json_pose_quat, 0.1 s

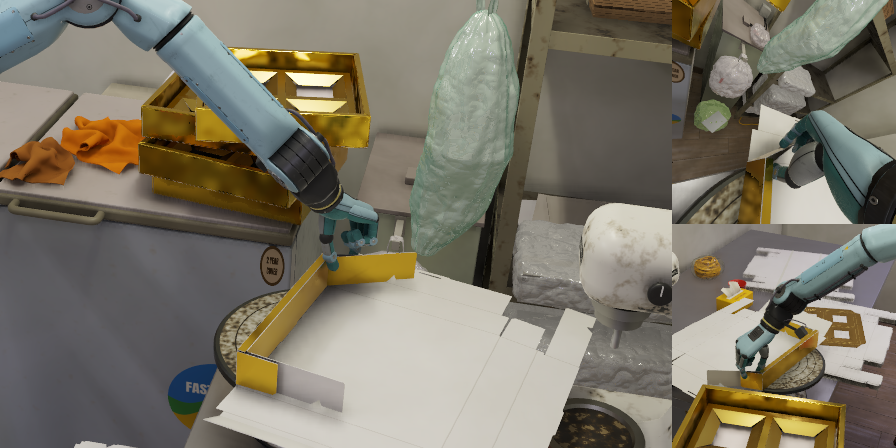R 918 138 197, 8 -6 -99, 59 81 0, 16, tips 15 24 124, 15 66 126, 6 44 74, -10 40 66, -21 39 60. Camera 1084 -1403 1136, -10 86 -49, 98 16 7
{"arm": {"position": [0.918, 0.138, 0.197], "rotation": [0.050, 0.310, 0.949, -0.017], "gripper": 0.016, "thumb": [0.015, 0.024, 0.124], "index": [0.015, 0.066, 0.126], "middle": [0.006, 0.044, 0.074], "ring": [-0.010, 0.040, 0.066], "little": [-0.021, 0.039, 0.060]}}

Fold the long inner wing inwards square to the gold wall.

{"arm": {"position": [0.920, 0.134, 0.198], "rotation": [0.029, 0.408, 0.913, -0.014], "gripper": 0.012, "thumb": [0.016, 0.024, 0.124], "index": [0.016, 0.060, 0.125], "middle": [0.006, 0.044, 0.073], "little": [-0.021, 0.039, 0.059]}}
